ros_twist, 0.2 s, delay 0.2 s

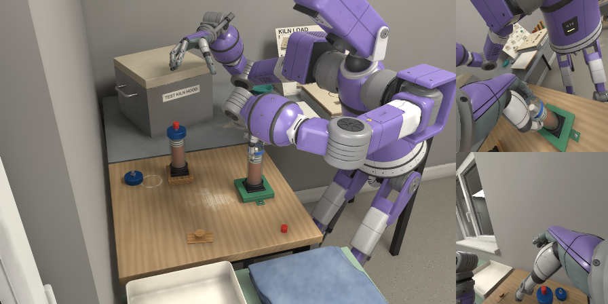R 442 -302 361, 36 70 -62, 92 -17 35, 96, tips 15 -12 123, 21 106 124, 4 106 125, -13 107 122. L 370 -104 148, 0 0 -100, 84 54 0, 43, tips 18 -17 124, 23 -76 125, 5 -74 125, -11 -43 56. Base. Camera 1072 714 818, -50 -68 -53, -81 59 0

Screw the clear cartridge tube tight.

right_twist: {linear: {x: 0.000, y: 0.000, z: 0.000}, angular: {x: 0.00, y: 0.00, z: 0.00}}
right_gripper: {position: 0.096}
right_thumb: {thumb_x: 0.000, thumb_y: 0.000, thumb_z: 0.000}
right_index: {index_x: 0.000, index_y: 0.000, index_z: 0.000}
right_middle: {middle_x: 0.000, middle_y: 0.000, middle_z: 0.000}
right_ring: {ring_x: 0.000, ring_y: 0.000, ring_z: 0.000}
left_twist: {linear: {x: 0.002, y: 0.000, z: 0.005}, angular: {x: 0.01, y: 0.00, z: 1.84}}
left_gripper: {position: 0.053}
left_thumb: {thumb_x: -0.003, thumb_y: 0.029, thumb_z: 0.001}
left_index: {index_x: 0.000, index_y: -0.023, index_z: 0.000}
left_middle: {middle_x: 0.001, middle_y: -0.021, middle_z: 0.000}
left_ring: {ring_x: -0.002, ring_y: 0.003, ring_z: 0.008}
cmd_vel: {linear: {x: 0.000, y: 0.000}, angular: {z: 0.00}}
